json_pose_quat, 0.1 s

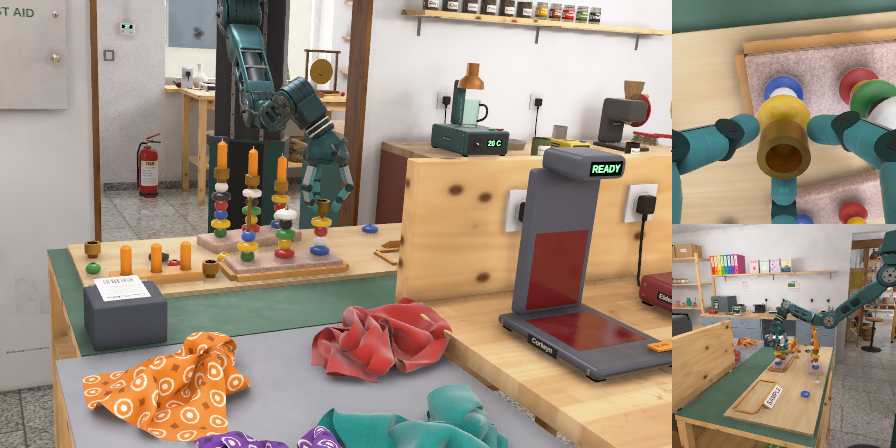R 548 301 156, 0 -1 -100, -7 -100 0, 38, tips 0 -28 153, 23 13 152, -24 14 153. Base. Camera 2102 446 525, -96 -7 -26, -9 99 6
{"arm": {"position": [0.548, 0.301, 0.156], "rotation": [0.003, 0.999, -0.037, 0.002], "gripper": 0.038, "thumb": [0.000, -0.028, 0.153], "index": [0.023, 0.013, 0.152], "middle": [-0.024, 0.014, 0.153]}, "base": [0.000, 0.000, 0.000]}

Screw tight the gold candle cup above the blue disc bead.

{"arm": {"position": [0.548, 0.302, 0.156], "rotation": [-0.001, 0.978, 0.210, -0.001], "index": [0.024, 0.013, 0.152], "middle": [-0.024, 0.013, 0.153]}}
